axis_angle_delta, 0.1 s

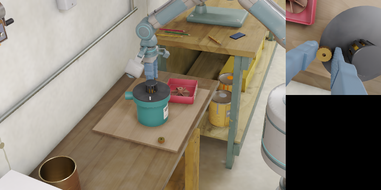R 649 107 171, 0 -1 -100, -17 99 0, 31. Base. Camera -58 1294 1017, 45 -70 -55, -86 -50 -6

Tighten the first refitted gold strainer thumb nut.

position: -0.7 -0.4 0.1; rotation: 0.02 0.01 1.00 29.5
base: 0.0 0.0 0.0
